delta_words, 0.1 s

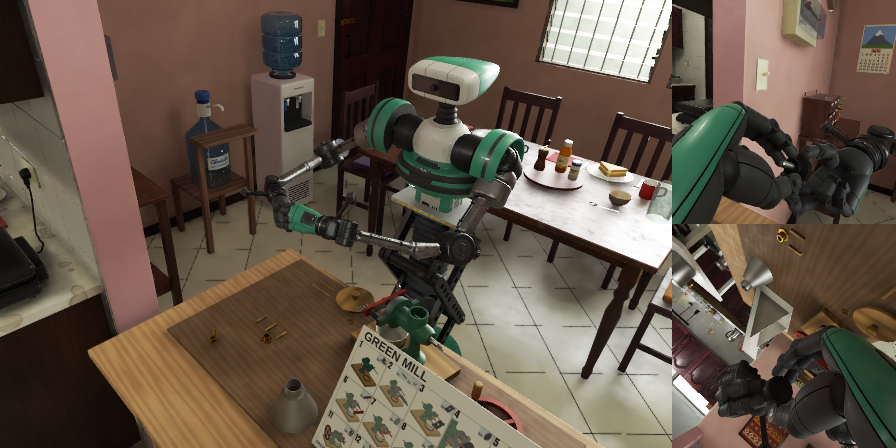R -116 745 1266, 40 -52 -75, 11 84 -52, 25, tips 15 27 124, 24 66 125, 7 68 125, -10 42 56, -22 41 51. L -103 730 1241, -38 52 77, 85 52 7, 14, tips 15 -31 125, 23 -61 126, 6 -59 126, -10 -42 61, -22 -41 55. Base. Camera 1026, 2 52 85, 100 -4 0

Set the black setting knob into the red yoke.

R right 0 tipaway 0 close 15t501517495i499492498m500491497r499500499l500500499 L right 0 open 11t500506500i500493500m500491500r500500502l500501501 B500500500
